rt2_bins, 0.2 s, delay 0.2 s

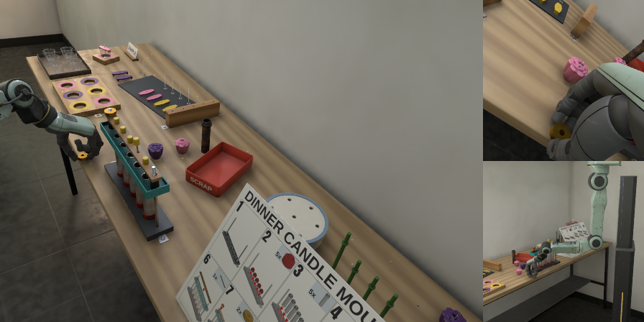R 532 63 20, 0 0 -100, 91 -41 0, 21, tips 20 35 149, 31 74 150, 8 75 150, -13 49 74. Base. Camera 41 -715 689, 71 35 -61, 52 -85 11

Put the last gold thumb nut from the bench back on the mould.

0 116 122 153 128 129 130 242 128 129 127 128 127 128 128 127 127 128 129 127 128 128 128
